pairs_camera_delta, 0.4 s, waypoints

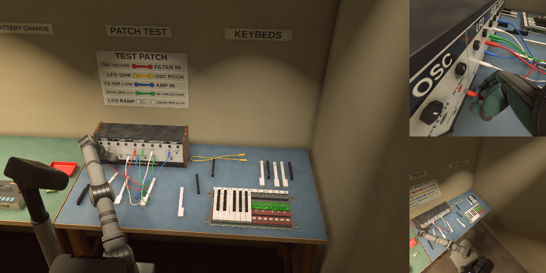R -469 118 1896, -22 32 92, 93 35 10, 0, tips 15 30 90, 16 46 91, 6 38 52. Base. Camera 1244, 0 -81 -58

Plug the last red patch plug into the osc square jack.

position x=-2 y=-9 z=+9 rotation rx=+0.2 ry=-0.1 rz=+0.0 thumb thumb_x=+6 thumb_y=+27 thumb_z=-21 index index_x=+7 index_y=-24 index_z=-24 middle middle_x=+0 middle_y=+0 middle_z=+0 | base forward=+0 left=+0 turn_left=+0.0
